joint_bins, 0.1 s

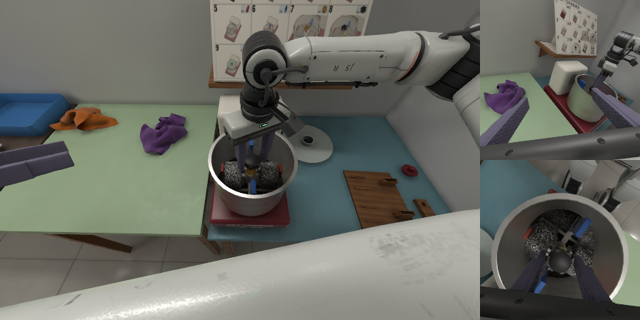R joints 93 32 -91 112 -87 89 -115, 393 -95 213, 0 0 -100, -26 96 1, 57. L joints -19 49 43 125 -66 73 -16, 388 276 345, 51 -79 -34, -66 -62 42, 128. Torso joints 376. Base. Camera 141 -13 594, 56 -11 -82, -19 -98 0

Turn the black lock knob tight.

128 128 128 128 128 128 121 34 128 128 128 128 128 128 128 255 128 128 128 128
